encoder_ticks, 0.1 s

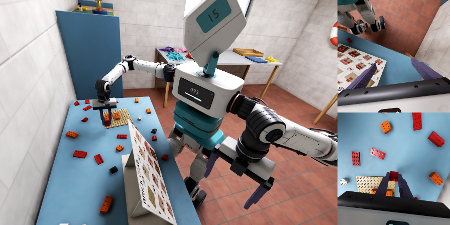R joints 75 78 -84 106 -96 82 -35, 405 -421 840, 1 0 -100, 89 -46 1, 30. L joints 114 63 -89 101 -74 109 -139, 420 340 1070, 0 0 -100, 0 100 0, 128. Torso joints 335. Base. Camera 785 348 1533, -65 -49 -58, -67 73 12
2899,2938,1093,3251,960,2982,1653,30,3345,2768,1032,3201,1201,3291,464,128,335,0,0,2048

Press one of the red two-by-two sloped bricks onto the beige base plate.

2876,3018,1090,3262,974,2952,1511,0,3345,2768,1032,3200,1200,3291,464,128,335,0,0,2048
